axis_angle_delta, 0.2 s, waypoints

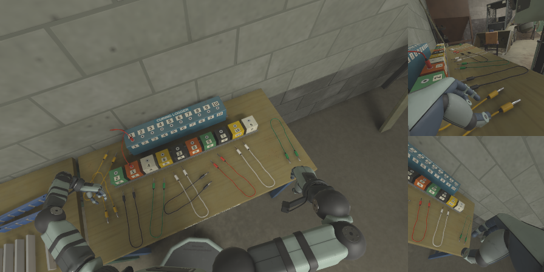R 391 -381 1234, 0 0 -100, 100 0 0, 15, tips 13 20 104, 12 59 106, 5 36 62, -8 34 55. L 380 441 850, -60 -29 -75, -42 91 -1, 16, tips 13 -20 104, 13 -59 105, 6 -36 62, -8 -33 55. Base. Camera 201 -151 1915, 46 8 -89, 5 -100 -6

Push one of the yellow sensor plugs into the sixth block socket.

right position: 0.0 0.0 0.0; rotation: 0.79 -0.61 0.01 0.1; gripper: 1.5; thumb: -0.1 0.0 0.1; index: 0.0 0.0 0.0; middle: 0.0 0.0 0.0; ring: 0.0 0.0 0.0
left position: -0.5 -0.1 -0.1; rotation: 0.26 0.08 0.96 0.2; gripper: 1.5; thumb: 0.0 0.1 0.0; index: 0.0 0.0 0.0; middle: 0.0 0.0 0.0; ring: 0.0 0.0 0.0
base: 0.0 0.0 0.0
